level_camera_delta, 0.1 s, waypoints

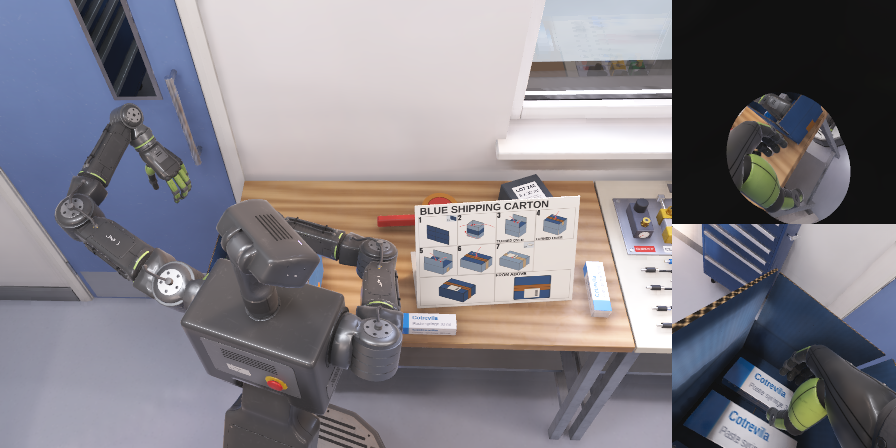R -349 1434 948, 5 99 -9, -99 6 9, 50, tips 16 14 124, 21 79 126, 4 78 125, -13 78 121, -28 80 110. L -543 1236 1104, -11 99 -5, -85 -7 53, 63, tips 15 -8 124, 21 -86 125, 4 -86 125, -13 -87 122, -27 -89 109. Base. Camera 2331, -5 79 62, 100 7 0

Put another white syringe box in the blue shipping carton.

R504391500500502500500t499501500i500500500m500501500r500501500l500502500 L590540518500540500499t500500500i500500500m500500500r500500500l500500500 B501500500
